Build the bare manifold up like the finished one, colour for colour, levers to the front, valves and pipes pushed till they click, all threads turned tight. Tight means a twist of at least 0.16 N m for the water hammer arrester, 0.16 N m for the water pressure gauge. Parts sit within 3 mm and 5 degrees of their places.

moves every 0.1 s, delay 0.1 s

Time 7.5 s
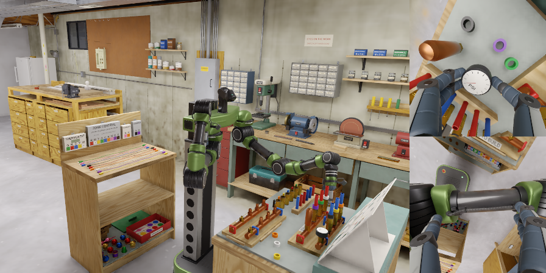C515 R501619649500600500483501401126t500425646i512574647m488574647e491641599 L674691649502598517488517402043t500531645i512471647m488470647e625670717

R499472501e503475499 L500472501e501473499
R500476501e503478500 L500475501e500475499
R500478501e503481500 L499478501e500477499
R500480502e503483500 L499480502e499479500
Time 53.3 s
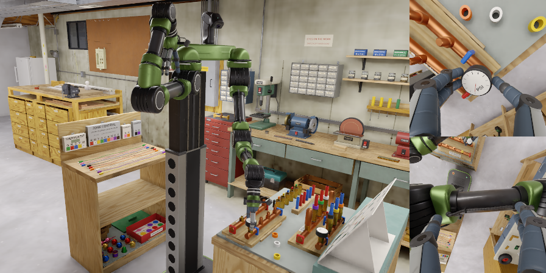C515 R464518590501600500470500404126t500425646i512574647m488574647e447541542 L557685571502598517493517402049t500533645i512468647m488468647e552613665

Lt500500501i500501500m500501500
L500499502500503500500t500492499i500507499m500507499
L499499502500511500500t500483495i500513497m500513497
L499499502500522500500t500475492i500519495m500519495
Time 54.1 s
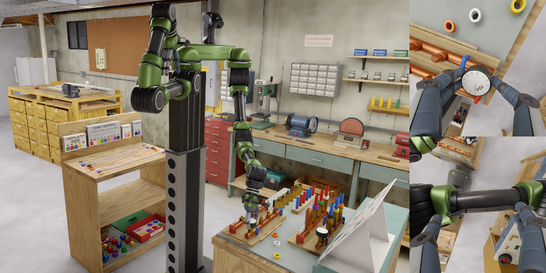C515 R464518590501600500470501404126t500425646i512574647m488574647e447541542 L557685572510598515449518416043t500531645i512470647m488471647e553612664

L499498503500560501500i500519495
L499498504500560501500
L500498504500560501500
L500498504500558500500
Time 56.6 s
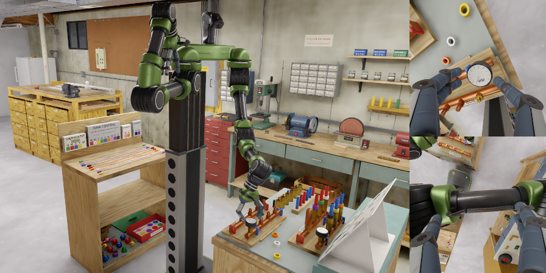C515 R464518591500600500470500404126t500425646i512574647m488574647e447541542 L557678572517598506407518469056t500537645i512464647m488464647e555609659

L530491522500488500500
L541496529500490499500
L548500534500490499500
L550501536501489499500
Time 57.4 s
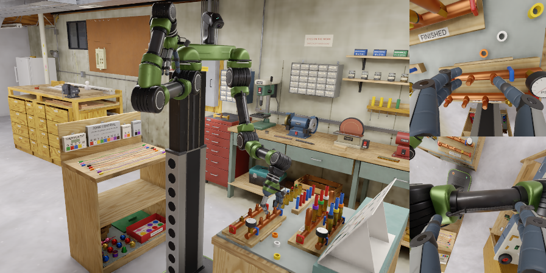C515 R464518591501600500470500404126t500425646i512574647m488574647e447541542 L586675590515598511420519442056t500537645i512464647m488464647e562617675

L550500535501489499500
L549501535501489499500
L542500530501491499500
L533500523501493499500
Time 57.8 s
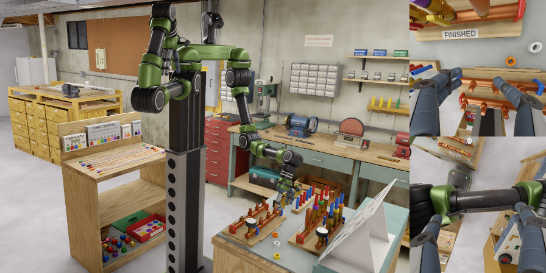C515 R464518590501600500470501404126t500425646i512574647m488574647e447541542 L604676601514598514429520432056t500537645i512464647m488464647e567619681

L519500514
L508500507500498499500
hold
hold
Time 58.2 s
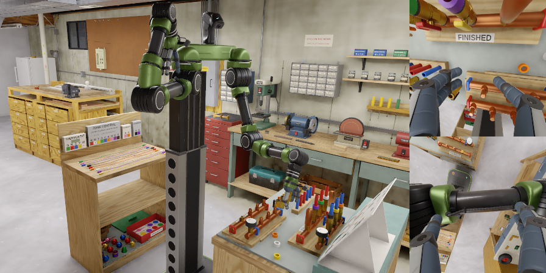C515 R464518590500600500470500404126t500425646i512574647m488574647e447541542 L611676605514598515432521429056t500537645i512464647m488464647e569619683

hold
B500501500
B500509500
B501523500
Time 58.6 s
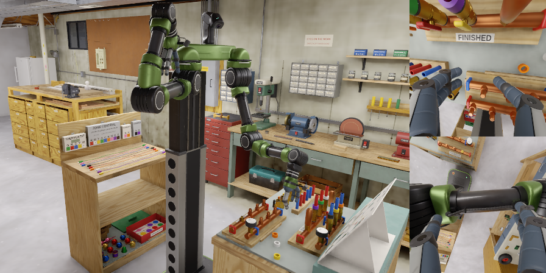C515 R464518590501600500470501404126t500425646i512574647m488574647e447541542 L611676606514598515433521429056t500537645i512464647m488464647e569619683

B501539500
B501551501
B501557501
B501555501
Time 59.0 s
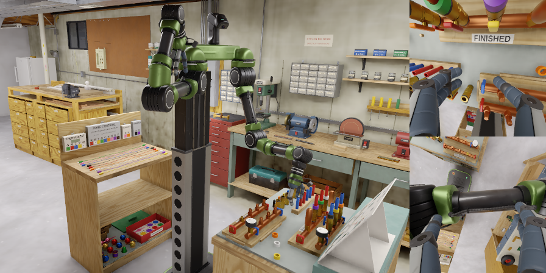C515 R475518602501600501471501404126t500425646i512574647m488574647e457540552 L622676618515598516433521429056t500537645i512464647m488464647e578619694

B501546500
B500531500
B500513500
hold
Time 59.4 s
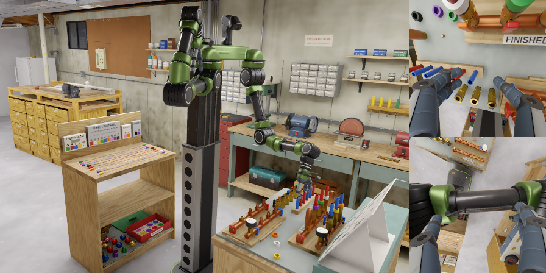C515 R489517619500600499471499404126t500425646i512574647m488574647e469541568 L635676634514598515433520429056t500537645i512464647m488464647e591619708

hold
hold
hold
hold
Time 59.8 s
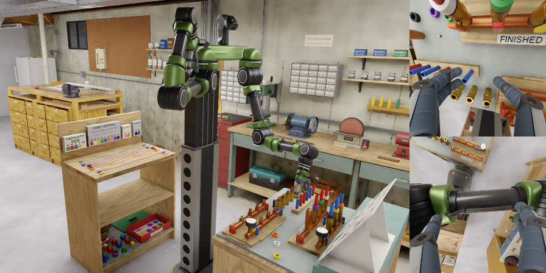C515 R484519613501600501471501404126t500425646i512574647m488574647e469541568 L632676629515598516433522429056t500537645i512464647m488464647e591619708

hold
hold
hold
hold
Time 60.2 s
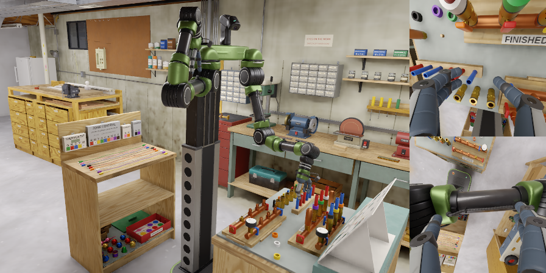C515 R487518617500600500471500404126t500425646i512574647m488574647e470541568 L634676632514598515433521429056t500537645i512464647m488464647e591619709

L498499499
hold
L502499503i500501500
L511499510500498500500t500499500m500501500
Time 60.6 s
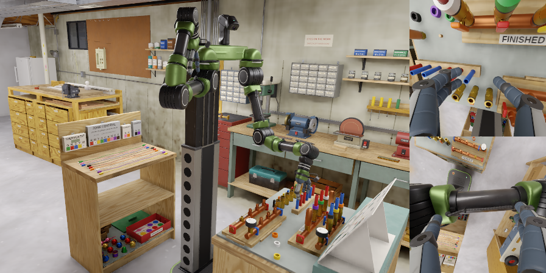C515 R486518615501600501471501404126t500425646i512574647m488574647e469541568 L633676631514598516433521429056t500537645i512464647m488464647e591619709

L521499516500495500500
L533499524500492500500
L542499529500491500500
L547499533501490499500
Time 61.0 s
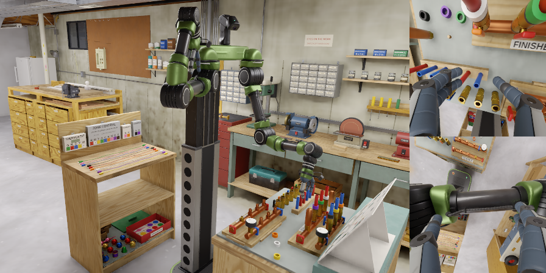C515 R486518616500600500471500404126t500425646i512574647m488574647e470541568 L641676636513598516437521425054t500536645i512465647m488464647e593619710

L550498534501489499500
L551498535501489499500
L551498535501489499500
L551499536501489499500
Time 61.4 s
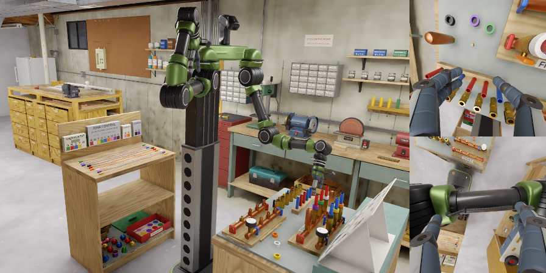C515 R486518616501600500471501404126t500425646i512574647m488574647e470541568 L659676647511598519448522418054t500536645i512465647m488465647e599618712

L551498535501489499500
L550498535501489499500
L549499534501489499500
L540504528501491499500
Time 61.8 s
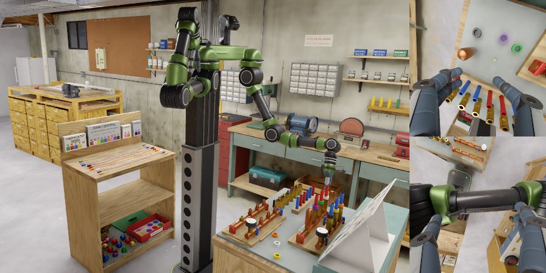C515 R486518616501600500471500404126t500425646i512574647m488574647e469541568 L677675658509597521459523412054t500536645i512465647m488465647e608615713

L529509521500493499500
L516510512500496499500
L506508506
L501503502
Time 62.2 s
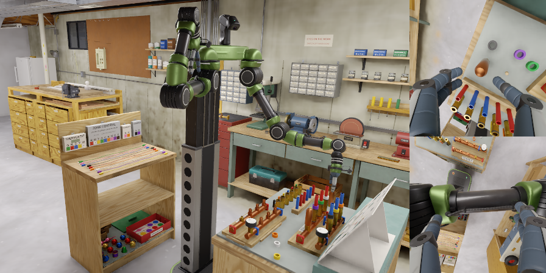C515 R486518616500600500471500404126t500425646i512574647m488574647e469541568 L687678664508597523467524409054t500536645i512465647m488465647e615612714

hold
hold
hold
hold
L500514501t500495500i500505500m500505500
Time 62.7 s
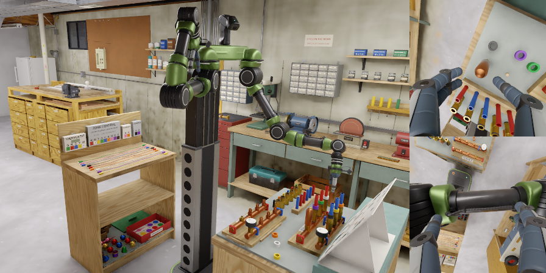C515 R486518616501600500471501404126t500425646i512574647m488574647e469541568 L687679664509597523467524409054t500536645i512465647m488465647e615611714

L500528501
L499538501t500495500i500505500m500505500
L499538501t500495500i500506500m500505500
L499536501t500495500i500506500m500505500
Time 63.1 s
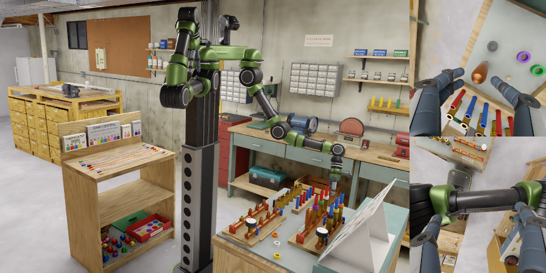C515 R486518616501600500471500404126t500425646i512574647m488574647e469541568 L687687664508597523467524409046t500532645i512469647m488469647e617610713

L500531501t500495500i500506500m500505500
L500521501t500495500i500506500m500505500
L500509501499499500500t500495500i500506500m500505500
Lt500495500i500506500m500505500
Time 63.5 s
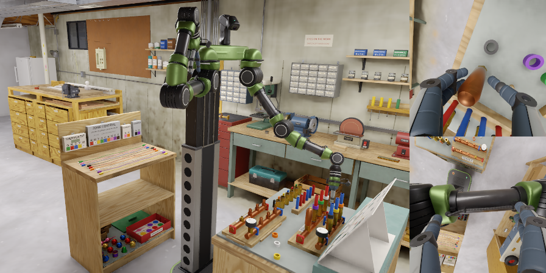C515 R486518616501600500471500404126t500425646i512574647m488574647e469541568 L687698664508597523467524409034t500526645i512475647m488474647e621607710

Lt500495500i500506500m500505500
L499499502t500495500i500506500m500505500
Lt500501500i500501499m500506500
Lt500496499i500504499m500503499
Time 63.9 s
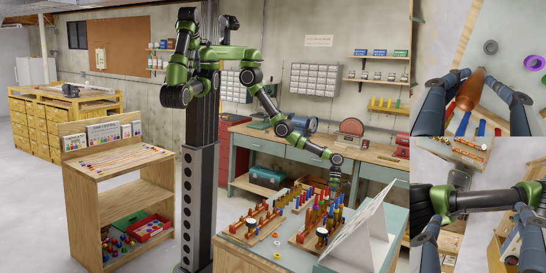C515 R486518616501600500471500404126t500425646i512574647m488574647e469541568 L687699664508597522468524408025t500521646i512480647m488479647e621607710

L500497501t500488495i500510496m500509496
L499485501t500480492i500515495m500513495
L496470499t500484494i500512496m500510496
L484460491m500510497
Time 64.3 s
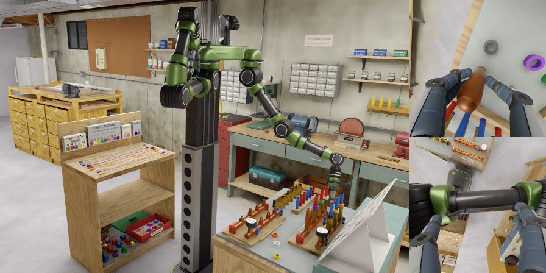C515 R486518616500600500471500404126t500425646i512574647m488574647e469541568 L687697664508597522468524408022t500520645i512482647m488481646e620607711

L469458482t500485494i500512495m500511496
L455467473t500483493i500514495m500513495
L448477468t500481492i500516494m500515495
L444487465t500480492
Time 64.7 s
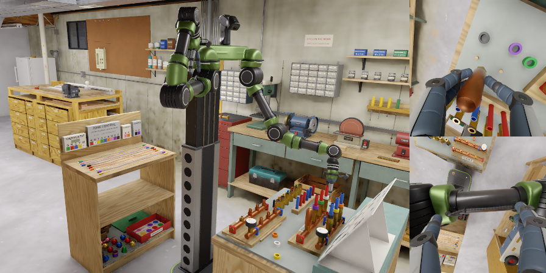C515 R486518616500600500471500404126t500425646i512574647m488574647e469541568 L679684659508597522468524408021t500520645i512482646m488481646e610614713

L443491465
L443492465
L443492466
L442492466
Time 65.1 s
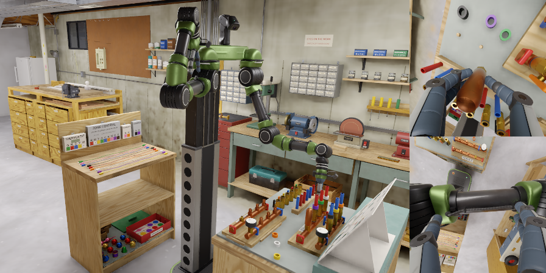C515 R486518616500600500471501404126t500425646i512574647m488574647e470541568 L659680647508597523468524408021t500520645i512482646m488481646e599618712

L442492467
L441492468
L441492468
L441491468
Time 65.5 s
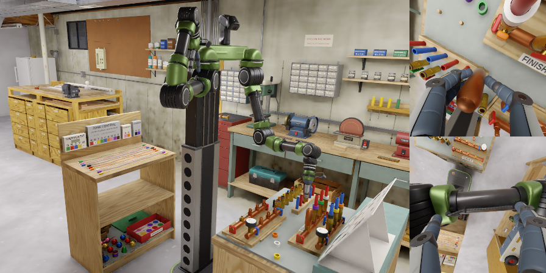C515 R486518616500600500471500404126t500425646i512574647m488574647e470541568 L638678635508597523468524408021t500520645i512482646m488481646e591620711

L441492468
L440491469
L440492470
L440491470
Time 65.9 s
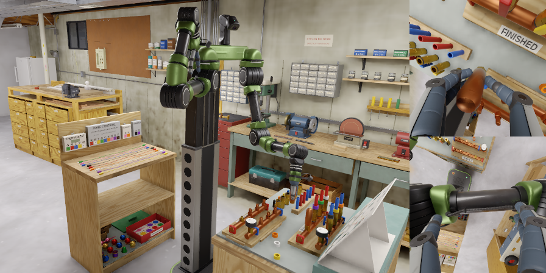C515 R486518616500600500471500404126t500425646i512574647m488574647e470541568 L617675625508597523468524408021t500520645i512482646m488481646e584620708

L440491470
L440491471
L439492471
L439492472
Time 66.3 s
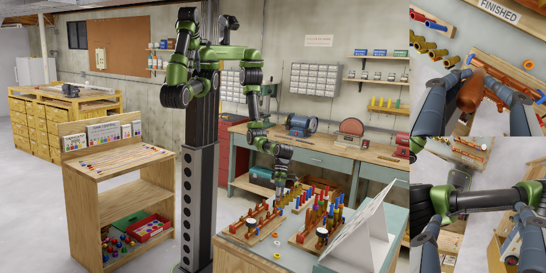C515 R486518616500600500471500404126t500425646i512574647m488574647e470541568 L595672614508597523468524408021t500520645i512482646m488481646e578619703

L439491472
L439491473
L438491473
L438495474
